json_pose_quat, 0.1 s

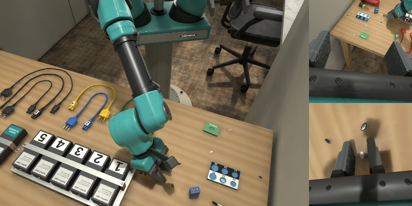R 867 -137 29, 34 42 -84, 78 -63 0, 23. L 476 141 301, 94 -14 -30, -18 -98 -10, 94. Camera 1143 -201 686, -63 10 -77, 15 99 0
{"right": {"position": [0.867, -0.137, 0.029], "rotation": [0.122, -0.867, -0.413, -0.252], "gripper": 0.023}, "left": {"position": [0.476, 0.141, 0.301], "rotation": [0.014, 0.799, -0.102, 0.592], "gripper": 0.094}}

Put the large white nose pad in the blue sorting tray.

{"right": {"position": [0.867, -0.137, 0.026]}}
